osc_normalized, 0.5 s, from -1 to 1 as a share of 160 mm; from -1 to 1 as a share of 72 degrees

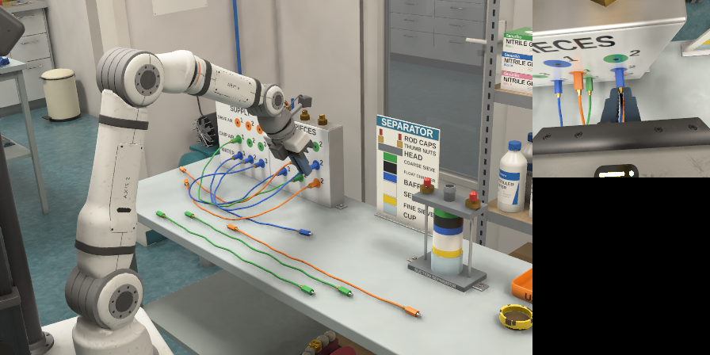R 604 200 105, 48 12 -87, 24 -97 0, 7. Base. Camera -160 -1192 722, 40 84 -37, 89 -45 -6

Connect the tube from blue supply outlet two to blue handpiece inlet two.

[0.090, 0.025, -0.005, 0.002, -0.019, 0.000, 0.87, -0.002, 0.000, 0.000]
